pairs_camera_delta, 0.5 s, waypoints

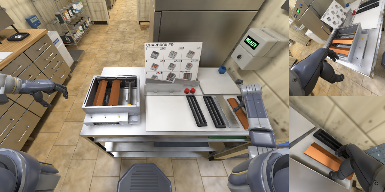R 618 91 693, 0 62 79, 100 -2 2, 63, tips 15 8 125, 24 86 126, 7 86 126, -10 40 66, -21 39 60. L -402 19 504, 1 62 78, -65 60 -47, 56, tips 15 -11 125, 24 -82 125, 6 -82 125, -10 -40 66, -21 -39 60. Base. Head 0 52. Camera 648, 0 -61 -79

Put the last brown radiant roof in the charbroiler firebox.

R: position x=-2 y=+15 z=+19 grip=+1 thumb thumb_x=-1 thumb_y=+0 thumb_z=+0 index index_x=+0 index_y=+0 index_z=+0 middle middle_x=+0 middle_y=+0 middle_z=+0 ring ring_x=+0 ring_y=+0 ring_z=+0 little little_x=+0 little_y=+0 little_z=+0 | L: position x=+0 y=+0 z=+0 grip=-1 thumb thumb_x=+0 thumb_y=+0 thumb_z=+0 index index_x=+0 index_y=+1 index_z=+0 middle middle_x=+0 middle_y=+0 middle_z=+0 ring ring_x=+0 ring_y=+0 ring_z=+0 little little_x=+0 little_y=+0 little_z=+0 | base forward=+0 left=+0 turn_left=+0.0
